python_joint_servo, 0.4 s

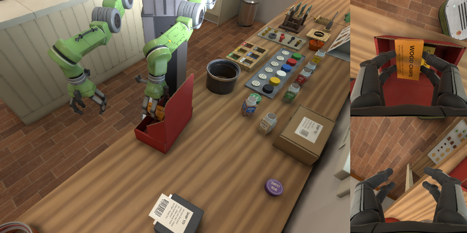R joints 12 6 61 36 46 -128 -56, 564 -300 129, 0 0 -100, 1 100 0, 65, tips 18 -40 146, 18 40 146, -18 40 146, -18 -41 147. L joints -25 9 62 25 37 -108 31, 566 -40 116, 11 -9 -99, -87 47 -14, 50, tips 18 33 146, 18 -33 147, -18 -33 146, -18 33 146. Torso joints 737. Base. Camera 1111 29 727, -64 1 -77, 2 100 0
right.servo_j([0.208, 0.102, 1.063, 0.621, 0.797, -2.235, -0.974])
right.gripper.move(0.065)
right.move_thumb(0.018, -0.040, 0.146)
right.move_index(0.018, 0.040, 0.146)
right.move_middle(-0.018, 0.040, 0.146)
right.move_ring(-0.018, -0.041, 0.147)
left.servo_j([-0.436, 0.154, 1.090, 0.443, 0.639, -1.878, 0.539])
left.gripper.move(0.050)
left.move_thumb(0.018, 0.033, 0.146)
left.move_index(0.018, -0.033, 0.147)
left.move_middle(-0.018, -0.033, 0.146)
left.move_ring(-0.018, 0.033, 0.146)
torso.move(0.737)
base.move(0.000, 0.000, 0.000)

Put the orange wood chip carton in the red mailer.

right.servo_j([0.209, 0.100, 1.066, 0.621, 0.800, -2.237, -0.974])
right.gripper.move(0.066)
right.move_thumb(0.018, -0.041, 0.146)
right.move_index(0.018, 0.041, 0.146)
right.move_middle(-0.018, 0.041, 0.146)
left.servo_j([-0.377, 0.364, 0.738, 0.386, 0.531, -1.594, 0.279])
left.gripper.move(0.036)
left.move_thumb(0.018, 0.024, 0.144)
left.move_index(0.018, -0.021, 0.144)
left.move_middle(-0.018, -0.021, 0.144)
left.move_ring(-0.018, 0.020, 0.144)
